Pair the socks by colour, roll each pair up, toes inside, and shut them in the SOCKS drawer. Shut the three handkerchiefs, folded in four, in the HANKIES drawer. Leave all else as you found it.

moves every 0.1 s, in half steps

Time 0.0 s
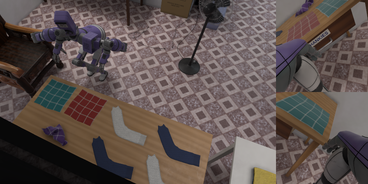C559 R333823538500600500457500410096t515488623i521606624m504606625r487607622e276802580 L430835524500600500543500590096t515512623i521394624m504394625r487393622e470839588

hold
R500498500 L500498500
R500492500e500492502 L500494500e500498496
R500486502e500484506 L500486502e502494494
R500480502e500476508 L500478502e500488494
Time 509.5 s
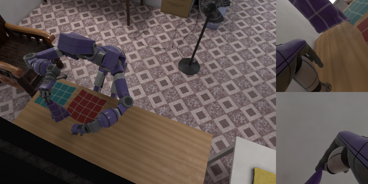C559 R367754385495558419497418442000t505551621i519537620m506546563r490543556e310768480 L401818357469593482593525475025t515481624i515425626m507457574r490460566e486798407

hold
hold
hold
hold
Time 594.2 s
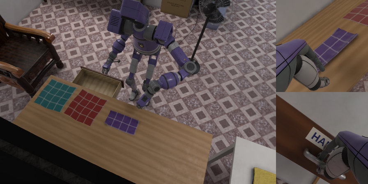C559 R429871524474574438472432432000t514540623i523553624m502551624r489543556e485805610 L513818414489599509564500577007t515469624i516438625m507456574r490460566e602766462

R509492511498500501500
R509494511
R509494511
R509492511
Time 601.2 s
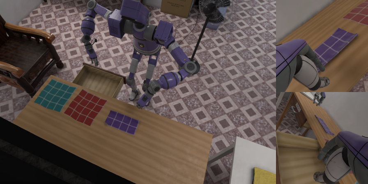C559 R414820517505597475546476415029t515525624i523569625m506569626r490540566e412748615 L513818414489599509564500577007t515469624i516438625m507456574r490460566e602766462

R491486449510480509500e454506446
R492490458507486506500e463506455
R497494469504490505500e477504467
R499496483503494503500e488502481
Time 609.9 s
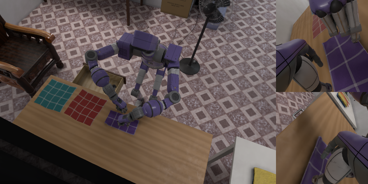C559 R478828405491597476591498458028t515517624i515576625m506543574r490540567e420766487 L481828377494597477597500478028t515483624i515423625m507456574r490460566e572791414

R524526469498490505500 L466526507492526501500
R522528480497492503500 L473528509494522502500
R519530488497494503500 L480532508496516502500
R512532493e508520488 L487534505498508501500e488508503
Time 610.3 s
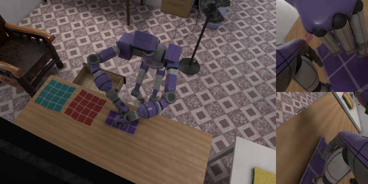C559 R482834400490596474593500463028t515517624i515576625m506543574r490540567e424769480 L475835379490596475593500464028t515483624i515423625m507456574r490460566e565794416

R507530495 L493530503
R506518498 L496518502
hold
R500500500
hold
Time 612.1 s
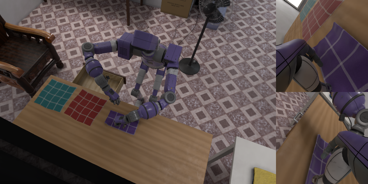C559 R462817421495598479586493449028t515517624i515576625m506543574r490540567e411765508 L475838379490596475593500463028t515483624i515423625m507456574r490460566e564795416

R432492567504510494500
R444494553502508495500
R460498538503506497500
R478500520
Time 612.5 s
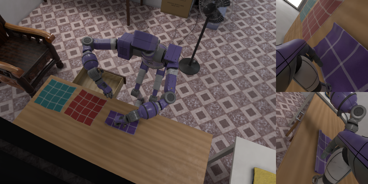C559 R449816433498598480582491443028t515517624i515576625m506543574r490540567e409767524 L475838379490596474593500463028t515483624i515423625m507456574r490460566e565795416

L500500500
R500500500
hold
R500500500
hold
R501500502499500498500
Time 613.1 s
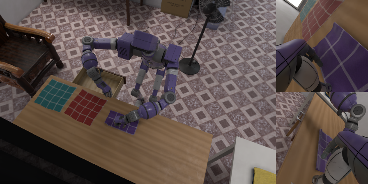C559 R448816434498598481582491443028t515517624i515576625m506543574r490540567e409767525 L475838379490596474593500463028t515483624i515423625m507456574r490460566e564795416

R500498506497498497500
R501496508496498495500
R500494511495498493500e500492515 Le500500500
R501492513494496492500e503486518
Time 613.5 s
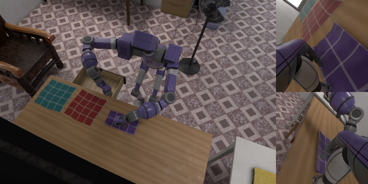C559 R449815436501598478582487444028t515517624i515576625m506543574r490540567e408767528 L475838379490596474593500464028t515483624i515423625m507456574r490460566e564795416

R502490514492496490500e503492523
R502490514491496489500e503498527
R504486514488498486500e503502529
R504484514485500485500e504500535 Le500500500
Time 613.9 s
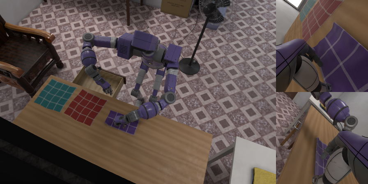C559 R450812438510595471582475448028t515517624i515576625m506543574r490540567e409766534 L475838379490596475593500463028t515483624i515423625m507456574r490460566e565795416

R501482513484502483500e505502539
R500480511481504480500e507508538
R499480507477506477500e506514541 Le500500500
R497478503475508476500e510520539
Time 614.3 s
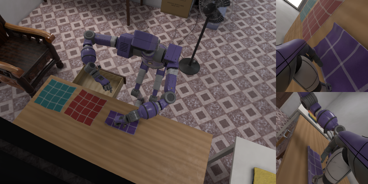C559 R450808440523587457575456451028t515517624i515576625m506543574r490540567e410767543 L475838379490596474593500463028t515483624i515423625m507456574r490460566e564795416

R498476501473512477500e507528538
R497478499472516475500
R496480495473518472500e509534533
R495484489476520473500e510544524 Le502504499
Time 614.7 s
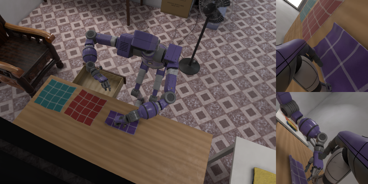C559 R450802439532571438559433454028t515517624i515576625m506543574r490540567e412774550 L475838379490596474593500463028t515483624i515423625m507456574r490460566e564795416

R496488486479522474500e510550520
R502488480476524469500e511564511
R506500474481524469500e510570502
R504508468490524476500e510566492
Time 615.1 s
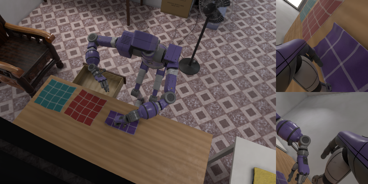C559 R450800434533554423537417457028t515517624i515576625m506543574r490540567e414786553 L475838379490596474593500464028t515483624i515423625m507456574r490460566e564795416

R502514462498524484500e508556482
R497520456505522491500e504546472
R490528450512522497500e501540465
R483534449518520506500
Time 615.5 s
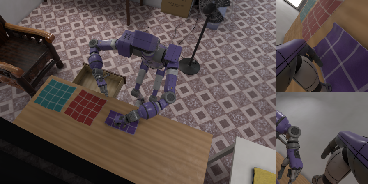C559 R449804425524554420522416450028t515517624i515576625m506543574r490540567e415796547 L475838379490596474593500464028t515483624i515423625m507456574r490460566e564795416

R481536454523516514500e498522458
R483534459528512516500e496514454
R489536468532504519500e495508452
R498534475533496521500e495502450
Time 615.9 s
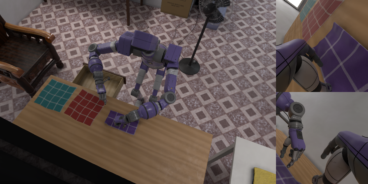C559 R445813416511572431526431432028t515517624i515576625m506543574r490540567e414800537 L475838379490596474593500464028t515483624i515423625m507456574r490460566e564795416

R508528482531490524500
R516524491531484524500
R522518500529478523500
R526512505526474522500
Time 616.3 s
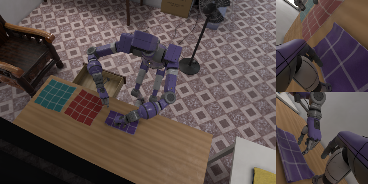C559 R448819414503587451545455423028t515517624i515576625m506543574r490540567e413798526 L475838379490596474593500464028t515483624i515423625m507456574r490460566e564795416

R525508509525472520500e496480458
R525504513523472519500e495474461
R521500515520472518500e496476465
R520498518519472516500e498480468
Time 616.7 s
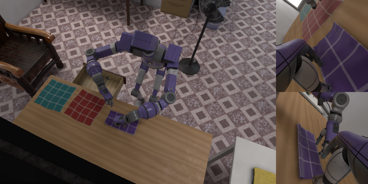C559 R454821418499594467566476429028t515517624i515576625m506543574r490540567e412794518 L475838379490596474593500464028t515483624i515423625m507456574r490460566e564795416

R518494518517472515500e499478470
R516494517514474512500e499480477
R511494515510478509500e499486483
R508494514509482507500e500488485
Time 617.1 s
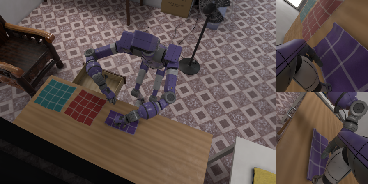C559 R457819422495597476581489442028t515517624i515576625m506543574r490540567e412789512 L475838379490596474593500464028t515483624i515423625m507456574r490460566e564795416

R506494510507486506500e499488487
R505496507504490505500e500488489
R502496506503494503500
R501498502
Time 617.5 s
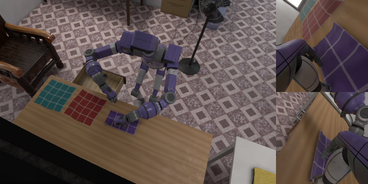C559 R458818424493598479586495448028t515517624i515576625m506543574r490540567e411787510 L475838379490596474593500463028t515483624i515423625m507456574r490460566e564795416

hold
hold
R514500486500498500500
R530502468499496503500
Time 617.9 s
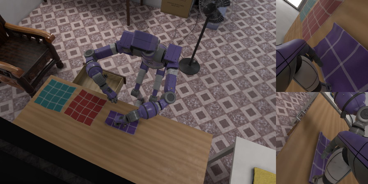C559 R460818422494598479586495450028t515517624i515576625m506543574r490540567e412787509 L475838379490596474593500464028t515483624i515423625m507456574r490460566e564795416

R545508451499494503500
R552514442499492503500
R555522440498490505500
R558528441496490506500
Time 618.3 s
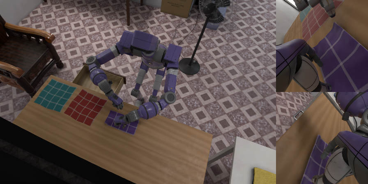C559 R471822409492597478589497455028t515517624i515576625m506543574r490540567e418791494 L475838379490596474593500464028t515483624i515423625m507456574r490460566e564795416

R553534450496490506500
R546540459496488506500
R538544471495490504500
R528544484497494503500e517514484
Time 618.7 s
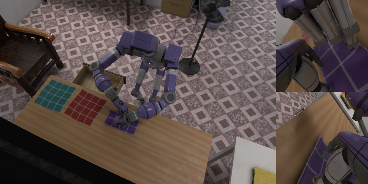C559 R481831401490596475593500462028t515517624i515576625m506543574r490540567e426795483 L475838379490596474593500464028t515483624i515423625m507456574r490460566e564795416

R518542492
R511536495
R506520498
hold
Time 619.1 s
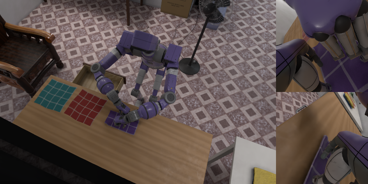C559 R483837400490596475593500463028t515517624i515576625m506543574r490540567e428797482 L475838379490596474593500464028t515483624i515423625m507456574r490460566e564795416

hold
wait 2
R500506500 L500506500
R500512500500498500500 L500510500
R500516500 L500512500499500498500
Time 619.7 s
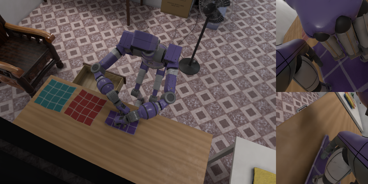C559 R483839400490596475593500464028t515517624i515576625m506543574r490540567e428798482 L475839379490596474593500464028t515483624i515423625m507456574r490460566e564795416

R500514500 L500512500
L500508500
R500502500
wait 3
L500502500
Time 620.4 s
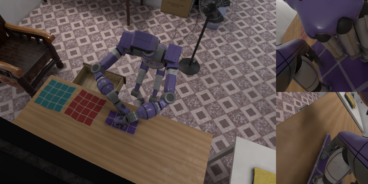C559 R483840400490596475593500464028t515517624i515576625m506543574r490540567e428799482 L475840379490596474593499464028t515483624i515423625m507456574r490460566e564796417

R500502500 L500504500
R500504500 L500506500
R500506500 L500504500
L500504500
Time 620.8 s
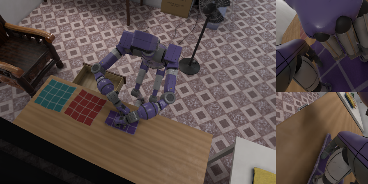C559 R483841400490596475593500464028t515517624i515576625m506543574r490540567e428799482 L475841379490596474593500464028t515483624i515423625m507456574r490460566e564796417

L500504500
R500502500 L500504500
hold
R500504500 L500506500
hold
Ri499500500
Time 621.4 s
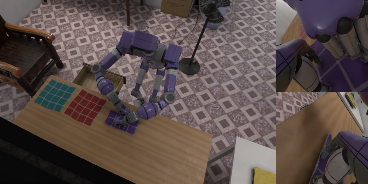C559 R483842400490596475593500464028t515517624i515576625m506543574r490540567e428800482 L475841379490596474593500464028t515483624i515424625m507456574r490460566e564797417

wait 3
L502504499i501499501
R499504498
hold
Ri501500500 L500506500
Ri501500501
hold
Rt501499501
Rt501500500i500501500
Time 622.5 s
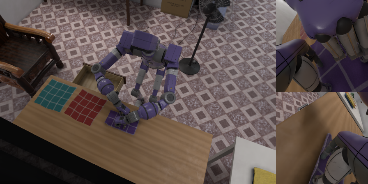C559 R483841400490596474593500464028t515517625i515576626m506543574r490540567e428800482 L475841379490596474593500464028t515483624i515424626m507456574r490460566e564797417

R498504501500500500500t500505500i500494500 Lt500495500i500506500
Rt500506500
Lt500495500i500507500
Rt500505500i500493500 Lt500496500i500508499
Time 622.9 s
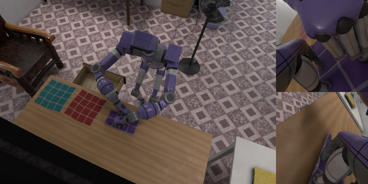C559 R483841400490596474593500464021t515521625i515572626m506543574r490540567e428800483 L475841379490596474593500463021t515478624i514427626m507456574r490460566e564797417

R499506498500500500500t500505500i500493500 Lt500496500i501508499
Rt500505500i500492500 Lt500496500i501508500
Rt501505500i501491499 Lt500496500
R497504499t501506500i501490499 Lt500495500i500506500
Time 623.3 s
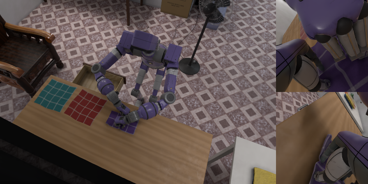C559 R483841400491596474593499464012t515527625i515565626m506543574r490540567e428800483 L475841379490596474593500463013t515474625i515434626m507456574r490460566e564797417

Rt500506499i501491499 Lt500495500i501507500
Rt501506500i501494500 Lt500495500i501508500
R500504500t501506500i501494500 Lt500495500i501508499
Rt500504500i501494500 Lt500495500i501509499
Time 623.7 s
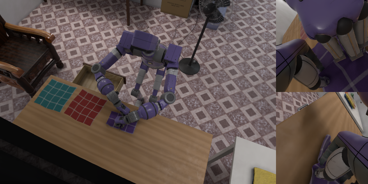C559 R483841400490596474593499464002t515533625i516558626m506543574r490540567e428800483 L475841379490596474593500463003t515468625i516442626m507456574r490460566e564797417

R498506501t500505499i501492499 L501506497t500495500i501508499
Rt500506500i501492499 Lt500495500i501507499
Ri501492498 Lt500495500i501507499
Rt500505500i501493498 Lt500494499i501507498
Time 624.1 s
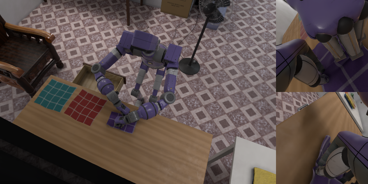C559 R483841400490596474593499464000t514537625i516552626m506543574r490540567e428800483 L475841379490596474593500463000t515464625i516447626m507456574r490460566e564797417

Rt501504499i501495499r500500499 Lt500493499
R497504499t501510497i502490497m500500498r500500498 Lt500494499
Rt502515495i503484494m500500497r500500497 L502506499t501488496i502510496m500500498r500500498
Rt502517494i503482493m500500497r500500497 Lt501482494i503516494m500500497r500500497
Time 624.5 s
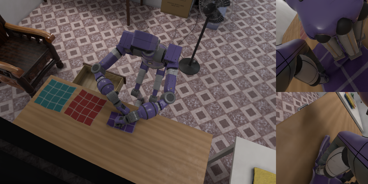C559 R483841400490596474593500464000t515537625i518552626m506543572r490540564e428800483 L475841379490596474593500463000t516464625i517449625m507456573r490460565e564796417

Rm500500497r500500497 Lt501480493i503518493m500500497r500500497
Rm500500497r500500497 Lm500500497r500500497
Rm500500497r500500497 L502506499m500500497r500500497
R500504500m500500497r500500497 Lm500500497r500500497
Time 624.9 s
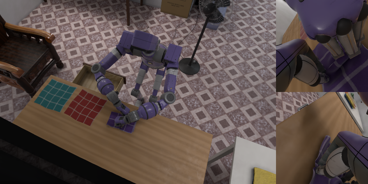C559 R483841400490596474593500464000t514538625i517552626m506543568r490540560e428800483 L475841379490596474593500463000t516464625i518449625m507456569r490460561e564796417

Rm500500497r500501497 Lm500500497r500499497
R500506500m500500497r500501497 Lm500500497r500499497
Rm500500497 Lm500500497
R500504500r500501498 Lm500500497r500499498
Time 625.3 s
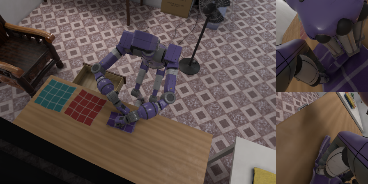C559 R483841400490596474593500464000t514538625i517552626m506544564r490541557e428800483 L475841379490596474593500463000t516464625i518449625m507456565r490459557e564796417

Rm500501498
Rr500502499 Lm500499498r500499499
Rm500501499 Lr500499499
hold
L501504497
hold
R500506500 L501506497
hold
R500504500
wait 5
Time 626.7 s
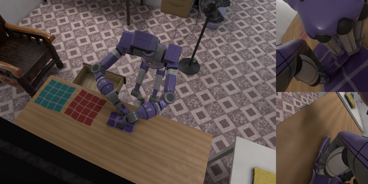C559 R483841400490596474593500464000t514538625i517552626m506545563r490543556e428800483 L475841379490596474593500463000t516464625i518449625m507455563r490457556e564796417

R500496500 L502496499
R500484500 L502484499
R500468500 L501470497
R500458500 L500458500
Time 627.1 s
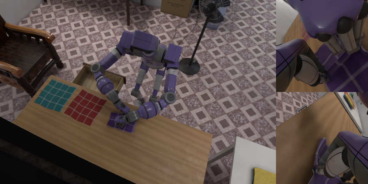C559 R483837400490596474593500464000t514538625i517552626m506545563r490543556e428798482 L475836379490596474593500464000t516464625i518449625m507455563r490457556e564795416

R500454500 L498454501
R500454500 L500456500
R499462498 L500464500
R500474500 L500474500
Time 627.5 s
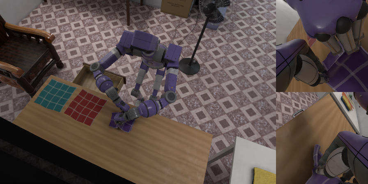C559 R483828400490596474593500464000t514538625i517552626m506545563r490543556e427794481 L475828379490596474593499464000t516464625i518449625m507455563r490457556e564791415

R500488500 L498488501
hold
hold
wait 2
R500488500 L500490500
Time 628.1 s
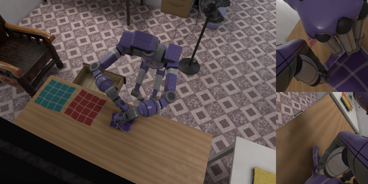C559 R483827400490596474593500464000t514538625i517552626m506545563r490543556e427794481 L475827379490596474593500464000t516464625i518449625m507455563r490457556e564790415

R500476500 L500476500
R503462501 L500462500
R503454501 L501454502
R501448502 L501450502
